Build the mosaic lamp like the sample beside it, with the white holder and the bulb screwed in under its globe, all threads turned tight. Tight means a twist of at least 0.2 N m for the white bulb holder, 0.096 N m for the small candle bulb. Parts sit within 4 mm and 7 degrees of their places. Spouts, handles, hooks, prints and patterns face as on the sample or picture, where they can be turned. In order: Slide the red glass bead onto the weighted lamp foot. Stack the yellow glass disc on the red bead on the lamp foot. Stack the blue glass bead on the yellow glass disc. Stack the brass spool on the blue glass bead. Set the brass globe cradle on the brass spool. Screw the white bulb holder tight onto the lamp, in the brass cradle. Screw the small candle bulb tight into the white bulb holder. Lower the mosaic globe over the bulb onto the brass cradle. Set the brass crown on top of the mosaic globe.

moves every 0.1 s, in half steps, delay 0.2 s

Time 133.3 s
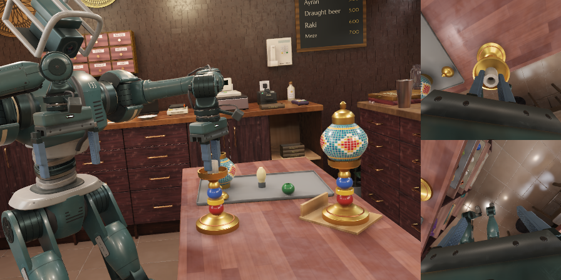C510 R421545451500600500436500423110e353505424 L496564500500600499443500418029e498509576

L500504498500614502500
L500504498500614502500
L500504498500614502500e500498498
L498504498500616502500
L498504498500616502500
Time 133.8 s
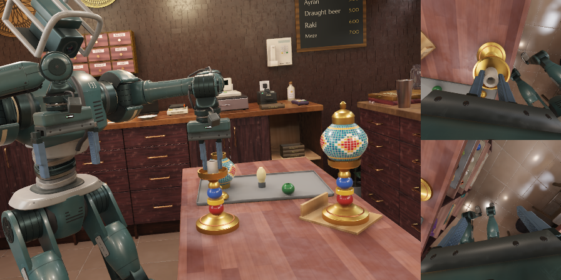C510 R421545450500600500436500423110e353505424 L496564501501600500401501514029e498510576

L498504498502616502500
L498502498502614502500
L498502498503614504500
L498502498503614504500
L498502498503616504500
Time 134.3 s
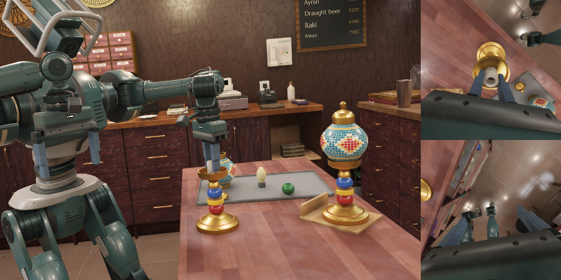C510 R421545450500600500436500423110e353505424 L496564500501600499460501592029e498510576

L498502498502616502500
L498502498502614502500
L498502498502614502500e499496494
L498502498502614502500
L498502500502614500500
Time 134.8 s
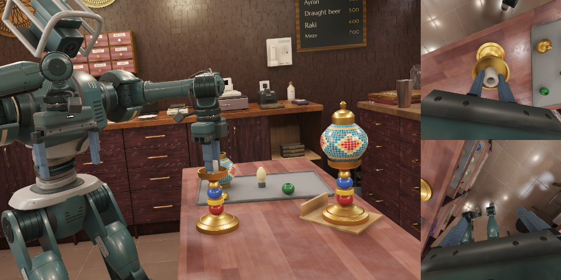C510 R421545450500600500436500423110e353505424 L496564500500600499556501583029e498512576

L498502500502608500500
L498502500502570500500
L498500500502528500500
hold
hold
